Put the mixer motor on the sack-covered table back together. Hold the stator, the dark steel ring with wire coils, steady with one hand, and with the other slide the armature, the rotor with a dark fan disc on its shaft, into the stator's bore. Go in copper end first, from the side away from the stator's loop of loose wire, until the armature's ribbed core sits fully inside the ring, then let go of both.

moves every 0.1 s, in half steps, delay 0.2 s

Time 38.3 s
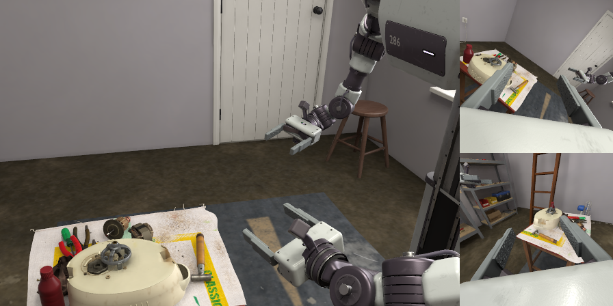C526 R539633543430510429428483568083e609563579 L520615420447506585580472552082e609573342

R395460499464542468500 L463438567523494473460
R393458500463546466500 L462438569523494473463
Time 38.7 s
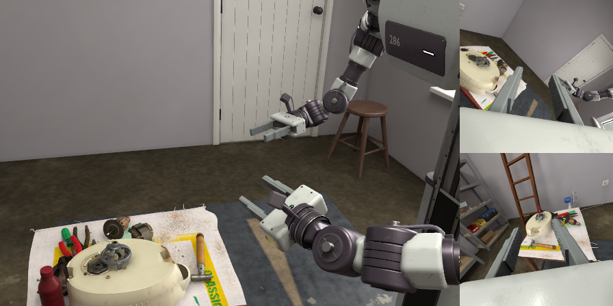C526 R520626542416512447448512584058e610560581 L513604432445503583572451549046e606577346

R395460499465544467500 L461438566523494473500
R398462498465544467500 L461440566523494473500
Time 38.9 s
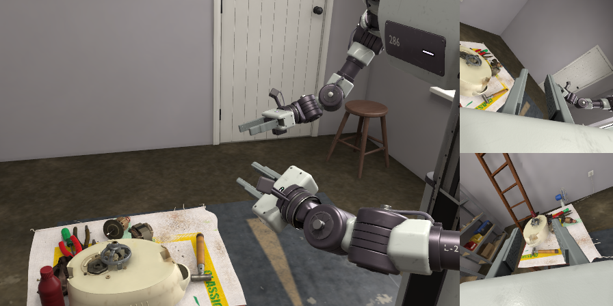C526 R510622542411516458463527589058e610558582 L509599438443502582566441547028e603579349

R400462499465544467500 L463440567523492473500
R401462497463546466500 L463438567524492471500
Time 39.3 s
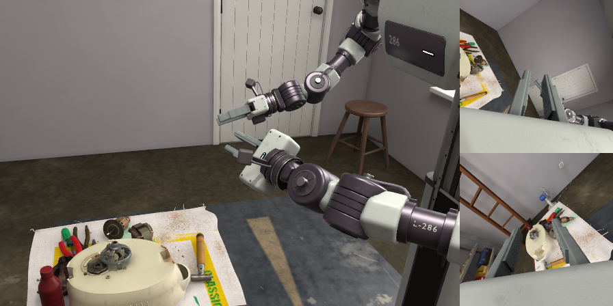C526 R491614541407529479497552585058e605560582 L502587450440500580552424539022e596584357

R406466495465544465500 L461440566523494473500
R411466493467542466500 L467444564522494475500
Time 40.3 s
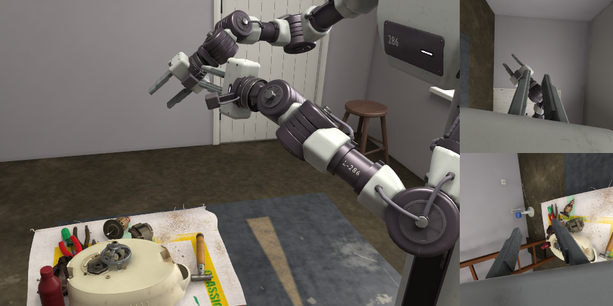C526 R453599537426567509566568532058e553559577 L486562476433499574515402512022e574589383

R420468482466540467500e351408411 L479466541512496483500
R420466482466540467500e366380418 L490480526507498490500
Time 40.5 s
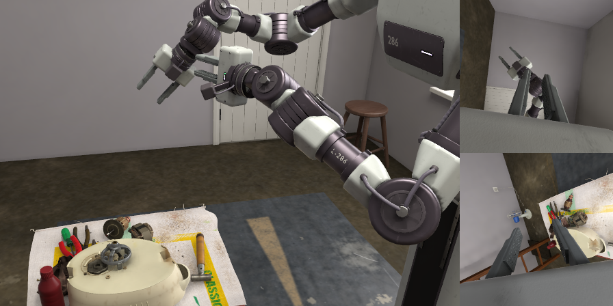C526 R446596536434574510575564517058e540558569 L483558480432499573508401506022e570588389

R425462486469538471500e386378413 L497492512
R438466487474532475500e410392413 L503500503
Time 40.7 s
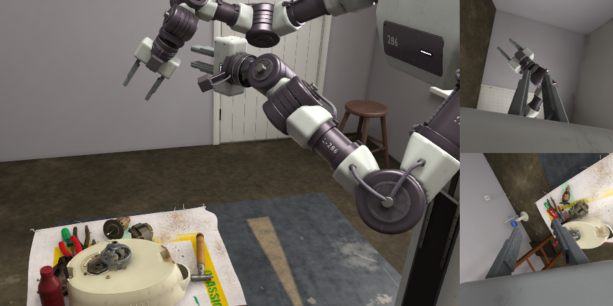C526 R436592534446584509584554496058e526551561 L480553485431500572501400501022e566587394

R451472491480526482500
R471484496487516490500
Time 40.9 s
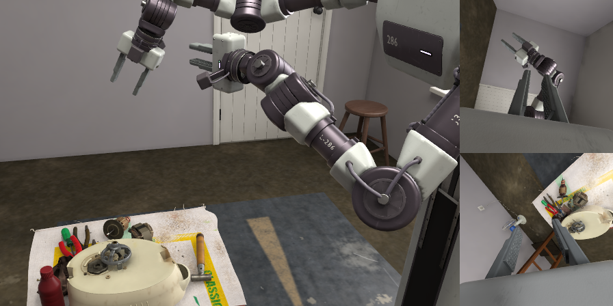C526 R430590533453588507587547484058e516539555 L480553485430500572500400501022e565586395

R487494499
hold
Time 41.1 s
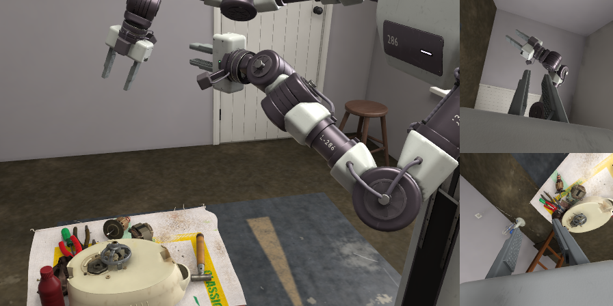C526 R424586531461592504588538471058e509530548 L480553485430500572500400501022e565586395

hold
hold
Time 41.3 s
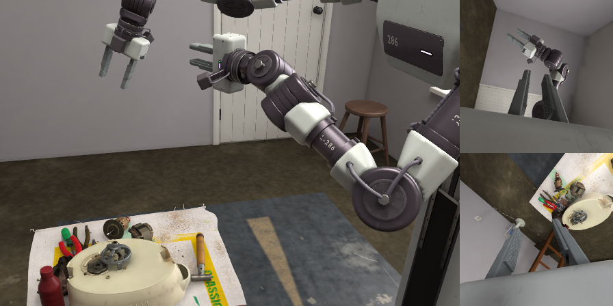C526 R424586531462593504588537469058e507528545 L480553485430500572500400501022e565586395

R499502502
hold
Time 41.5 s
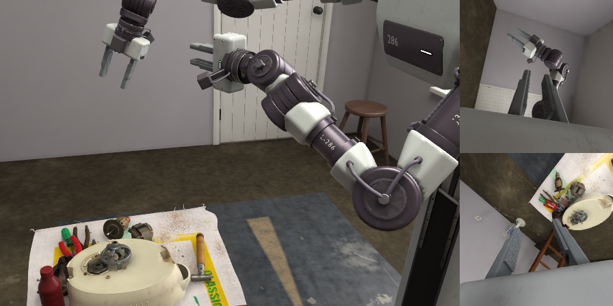C526 R424586531462592504587537469058e507528545 L480553486430500572500400501022e565586395

L500504504
hold
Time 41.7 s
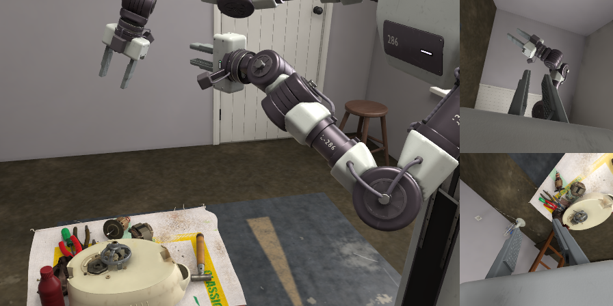C526 R424586531462592504587537469058e507528545 L480553485430500572500400501022e565586395

hold
hold
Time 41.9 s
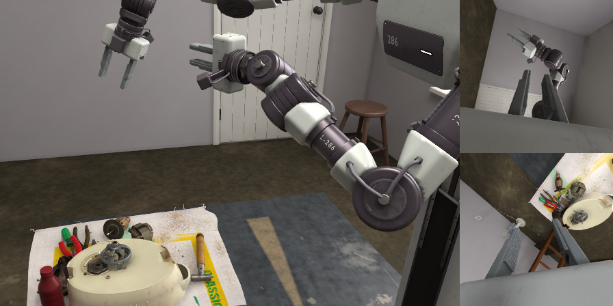C526 R423586531462592504587537469058e507528545 L480553485430500572500400501022e565586395

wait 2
R501508503e493500486 L503508503e503506484
R501514503e493508486 L503514503e503512484
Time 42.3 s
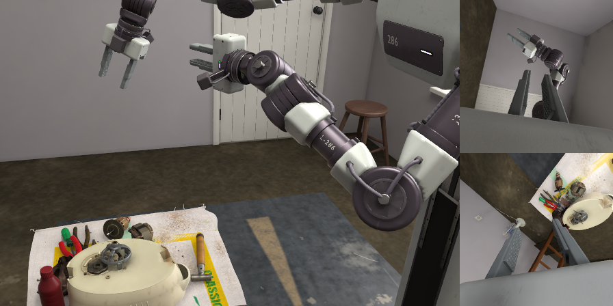C526 R423586531462592504587537469058e507528545 L480553486430500572500400501022e565586395

R502522505e493516486 L503522503e503520484
R501528503e495524487 L501526503e503526484
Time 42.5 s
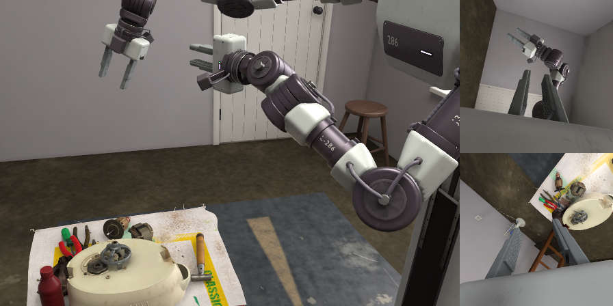C526 R423587531462592504587537469058e507528545 L480554486430500572500400501022e565587395

R501536503e495532487 L500536504e503534484
R501542503e493538486 L500542504e503540484
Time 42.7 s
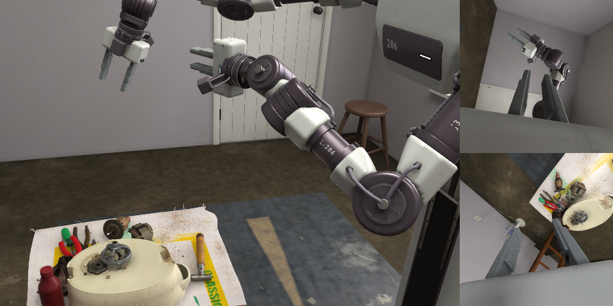C526 R424588531462592504587537469058e507530545 L480556486430500572500400501022e566589395

R501548503e495544487 L500550504e505546485
R501556503e495548487 L501554503e507548484
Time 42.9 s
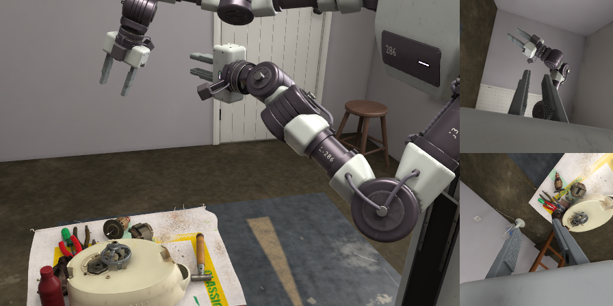C526 R423592531462592504587537469058e507533545 L480559486430500572500400501022e566592395

R501560503e497550488 L503560503e509550484
R501556503e494548489 L503554503e507548484
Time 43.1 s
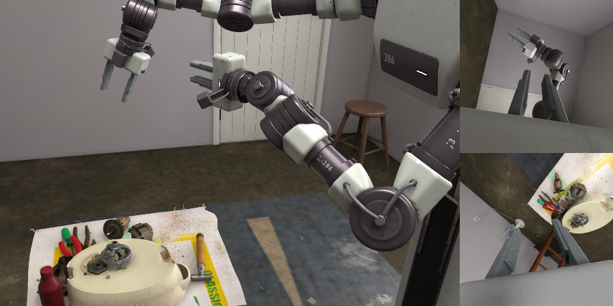C526 R423596531462592504587537469058e507537545 L480564486430500572500400501022e566596395

R501550503e494546489 L501552503e505548485
R501548503e494546489 L501548503e503546484
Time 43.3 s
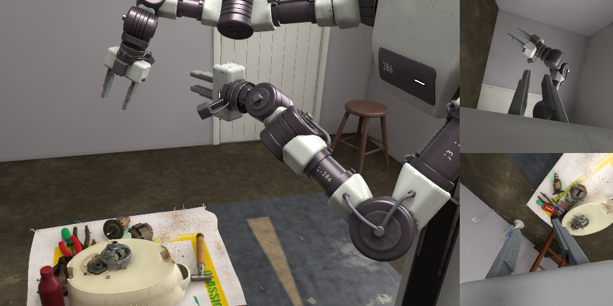C526 R423602531462592504587537469058e507542545 L480569486431500572500400501022e566601395

R501548503e494544489 L501550503e503546484
R501548503e494544489 L501548503e503546484
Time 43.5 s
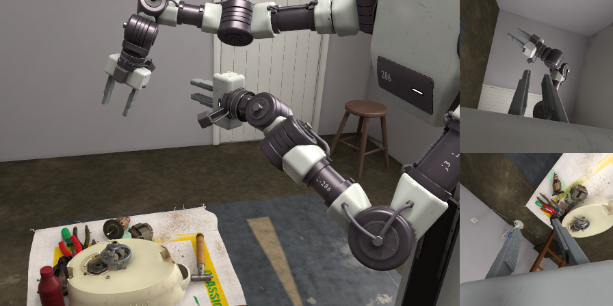C526 R423607531462592504587537469058e508546545 L480574486431500572500400501022e566605395

R501550503e494546489 L501550503e502548486
R501552503e494548489 L501550503e502548486
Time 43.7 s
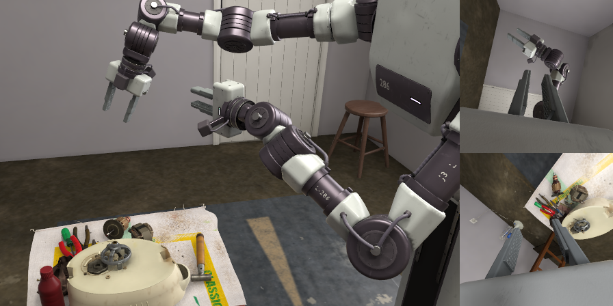C526 R423611531462592504587537469058e508551545 L480578486431500572500400501022e566610395

R501548503e494546489 L501548503e502546486
R501550503e494546489 L501550503e504546486
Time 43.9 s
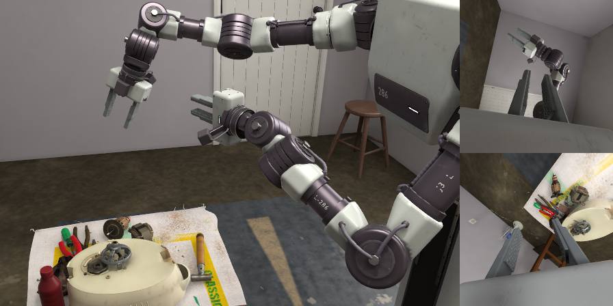C526 R423614531462592504587537469058e508556545 L480582486430500572500400501022e566614395

R501548503e494544489 L501550503e504546486
R501548503e494544489 L503548503e504546486
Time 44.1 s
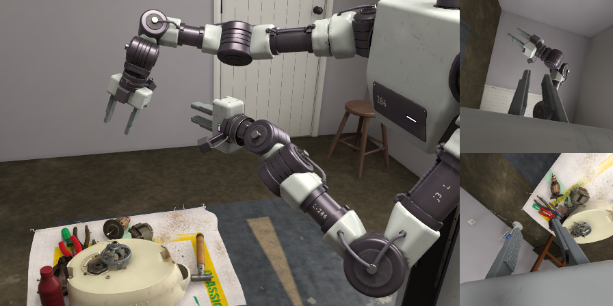C526 R423620531462592504587537469058e508560545 L480587486430500572500400501022e566619395

R501546503e494544489 L503546503e502546486
R501548503e494544489 L503546503e502546486
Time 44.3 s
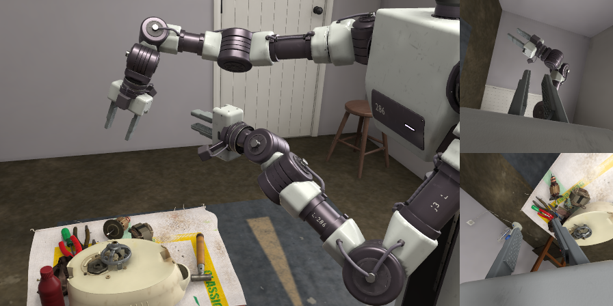C526 R423624531462592504587537469058e508565545 L480591486431500572500400501022e567623395

R501552503e494546489 L500550504e502546486
R501552503e494546489 L500552504e504548486
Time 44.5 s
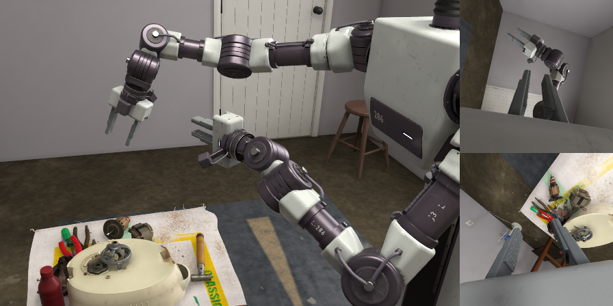C526 R423628531462592504587537469058e508569545 L480595486430500572500400501022e567628395

R501550503e494546489 L501550503e504548486
R501548503e494544489 L501548503e502548486
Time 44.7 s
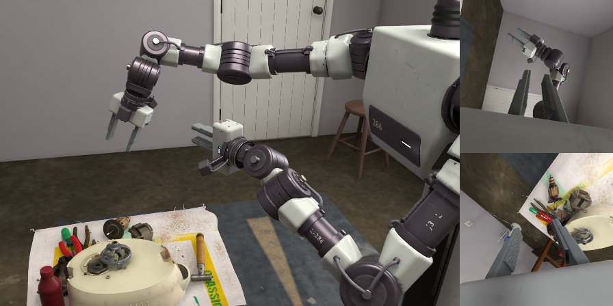C526 R423632531462592504587537469058e508573545 L480599486430500572500400501022e566632395

R501548503e494544489 L501548503e504548486
R501550503e496546489 L501550503e504548486
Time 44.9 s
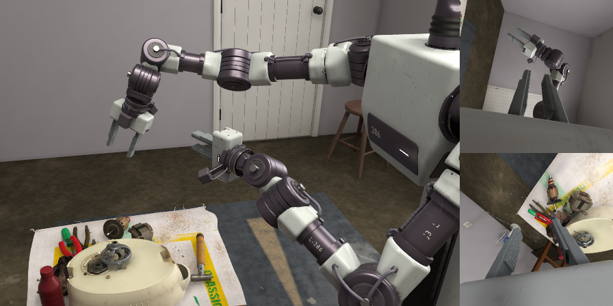C526 R423638531462592504587537469058e508578545 L480605486430500572500400501022e567637395

R501550503e496546489 L501550503e504546486
R502548501e494544489 L501546503e502546486
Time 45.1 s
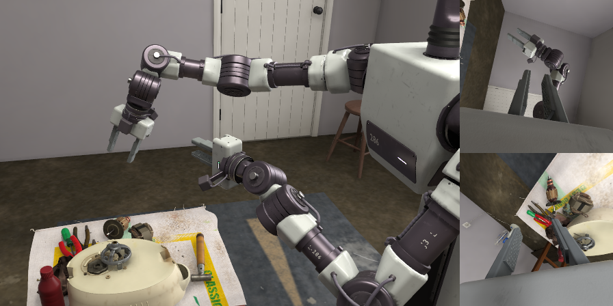C526 R423642531462592504587537469058e507582545 L480610486430500572500400501022e566641395

R502550501e494544489 L501550503e504548486
R501548503e494544489 L501548503e503548488
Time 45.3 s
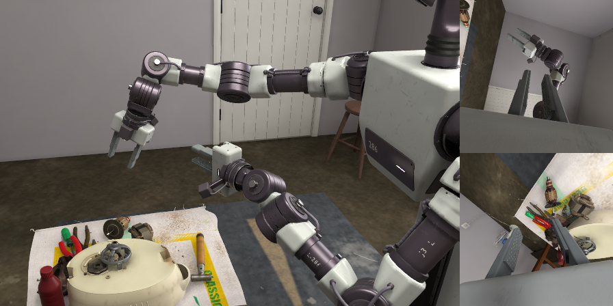C526 R423647531462592504587537469058e507587545 L480614486430500572500400501022e567645395

R501550503e496544489 L501550503e503546488
R501546503e496544489 L503546503e501546487
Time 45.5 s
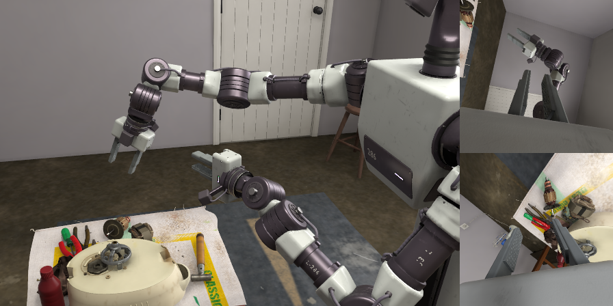C526 R424652531462592504587537469058e507591545 L480619486430500572500400501022e566650395

R501548503e496544489 L503548503e501546487
R501548503e496544489 L501548503e501546487
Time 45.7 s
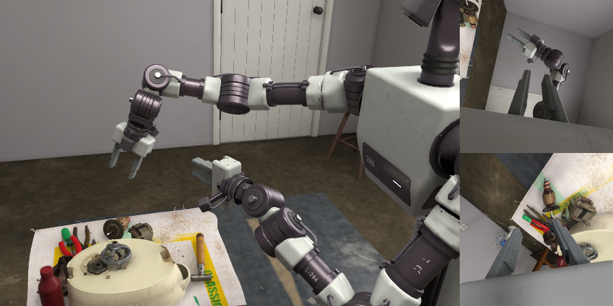C526 R424656531462592504587537469058e507596545 L480623486430500572500400501022e566654395

R501548503e496544489 L501548503e503546488
R501548503e496544489 L501546503e503546488
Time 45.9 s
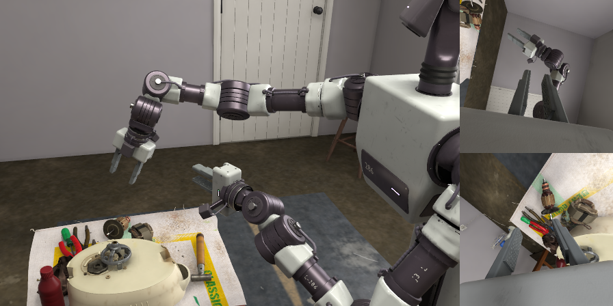C526 R423660531462592504587537469058e507600545 L480627486430500572500400501022e566659395

R501548503e496544489 L501548503e503546488
R502550501e496544489 L501548503e503546488
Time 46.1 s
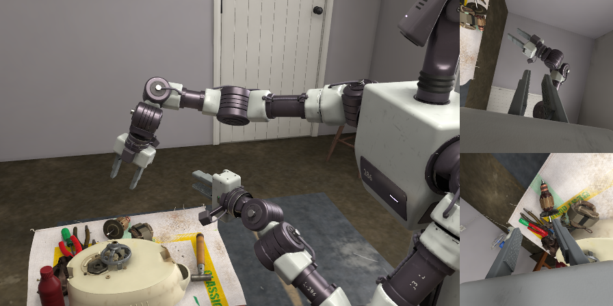C526 R423664531462592504587537469058e507605545 L480632486430500572500400501022e566663395

R502548501e496544489 L501548503e503546488
R501548503e495542491 L501548503e503546488
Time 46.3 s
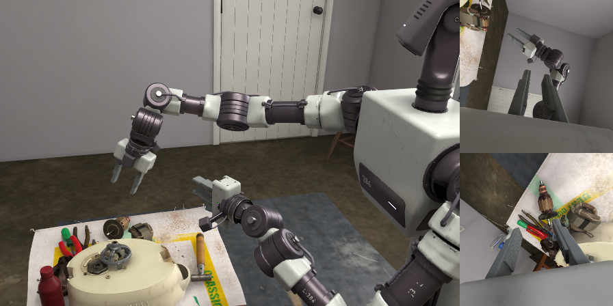C526 R424668531462592504587537469058e507609545 L480635486430500572500400501022e566667395

R501546503e495542491 L501548503e503546488
R501548503e496544489 L501548503e503546488
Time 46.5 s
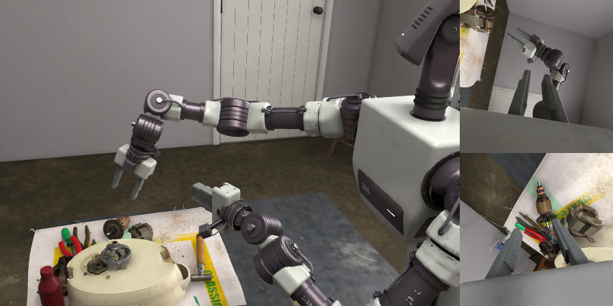C526 R424673531462592504587537469058e507613545 L480640486430500572500400501022e566672395

R500546500e494542489 L501546503e501546487
R499540502e494540489 L501540503e499544488
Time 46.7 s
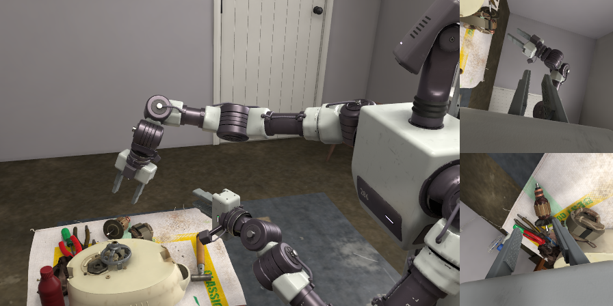C526 R424678531462592504587537469058e507618545 L480645486430500572500400501022e566676395

R501532503e493532490 L501532503e496540489
R501524503e493524490 L501522503e498528490
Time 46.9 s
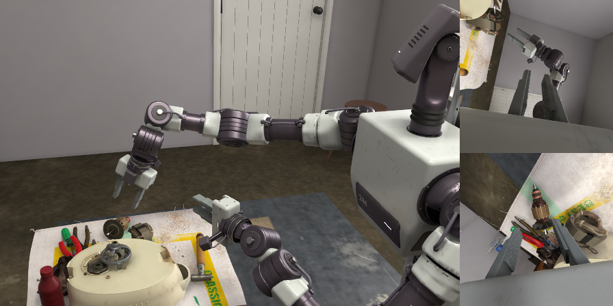C526 R424682531462592504587537469058e507622545 L480649486430500572500400501022e566680395

R501518503e495514491 L501516503e500518489
Le503506488
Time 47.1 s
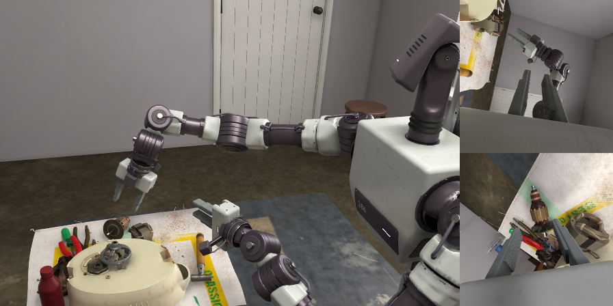C526 R424685531462592504587537469058e507626545 L480652486430500572500400501022e566684395

hold
hold
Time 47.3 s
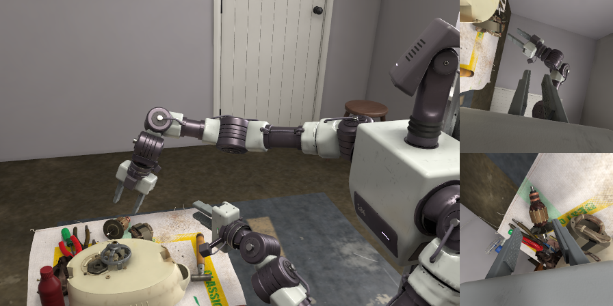C526 R423686531462592504587537469058e507627545 L480653486430500572500400501022e565686395

hold
R499522502
R496540500
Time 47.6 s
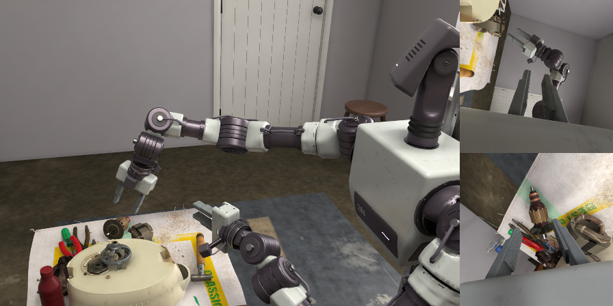C526 R423686531462592504587537469058e507628545 L480653486430500572500400501022e565686394

R489562500499500497500
R480570500
